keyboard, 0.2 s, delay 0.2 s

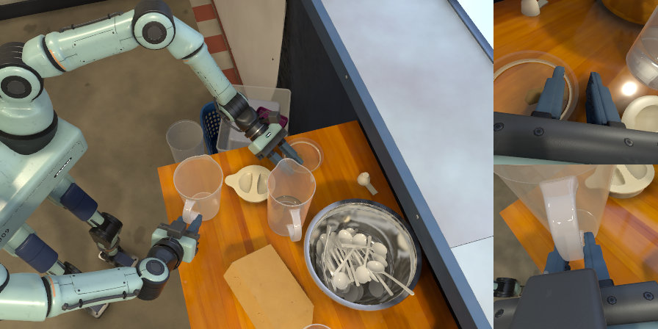R -140 1032 448, 27 54 80, 95 -2 -31, 22. L 115 1077 620, 70 42 -57, -63 0 -77, 29. Camera 1101, -1 86 50, 100 1 0

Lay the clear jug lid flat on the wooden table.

R> x22 L> d1 x29
